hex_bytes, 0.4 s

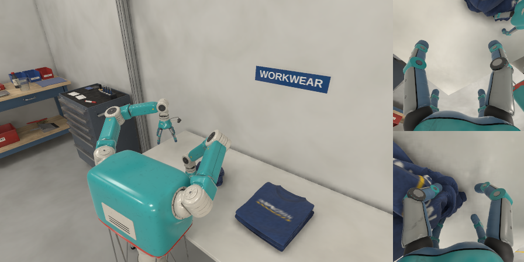R -67 991 1113, 1 100 -1, -98 1 -17, 80, tips 0 -47 123, 46 0 123, 0 46 123, -48 0 124. L -217 747 1298, 0 100 0, 83 0 -56, 126, tips 0 73 123, 73 0 123, 0 -73 123, -73 0 123. Base. Camera 1014, -2 48 88, 100 4 0

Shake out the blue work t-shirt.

80280A82E8008008005CC800800800800800800800800800800800800800800800800800800000800800800800800800800800800800800800800800800
